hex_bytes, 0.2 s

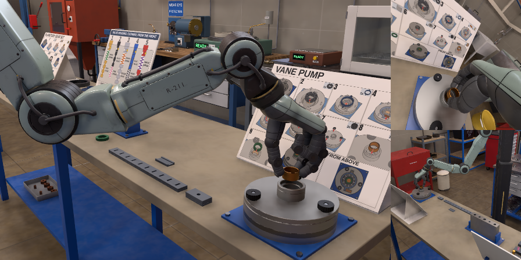R 193 311 705, -1 100 0, 98 1 19, 27, tips 20 32 149, 31 77 150, 8 78 149, -14 52 67. Base. Camera 430, 0 31 95, 100 0 0

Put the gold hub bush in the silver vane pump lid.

7DE81C830800800800E56800800800800800800800800800800800800800800800
